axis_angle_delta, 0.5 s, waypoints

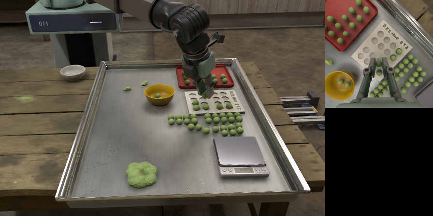R 592 490 55, -25 26 -93, 70 71 1, 17. Camera 1375 341 494, -85 3 -53, 4 100 -2

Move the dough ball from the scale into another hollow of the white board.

position: -0.1 0.0 -1.1; rotation: -0.70 0.60 0.37 0.8; gripper: 1.5
